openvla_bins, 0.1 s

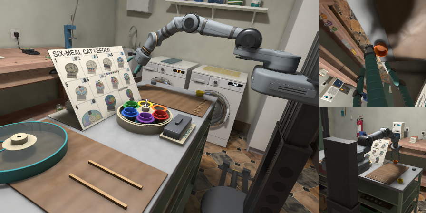R -212 -186 1210, -62 68 39, 77 63 12, 84. Base. Camera 409, 13 -91 -39

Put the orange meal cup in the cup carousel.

128 129 128 127 128 129 168 128 128 128
